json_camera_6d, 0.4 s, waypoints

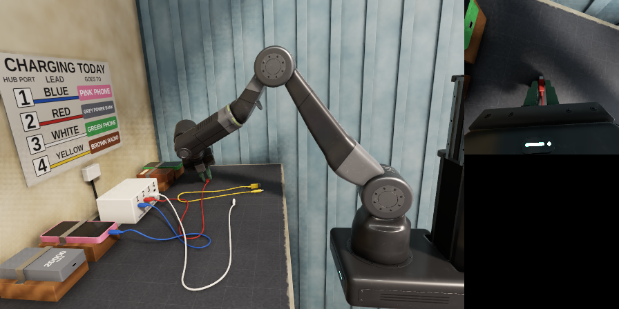R -99 87 1063, 24 70 68, 95 -32 0, 15. Base. Camera 371, -7 -96 -26
{"arm": {"position": [-0.099, 0.087, 1.063], "rotation": [-0.217, -0.640, 0.737, 0.947, -0.321, 0.000], "gripper": 0.015}, "base": [0.000, 0.000, 0.000]}

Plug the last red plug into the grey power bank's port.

{"arm": {"position": [-0.091, 0.093, 1.061], "rotation": [-0.115, -0.662, 0.740, 0.993, -0.103, 0.061], "gripper": 0.015}, "base": [0.000, 0.000, 0.000]}
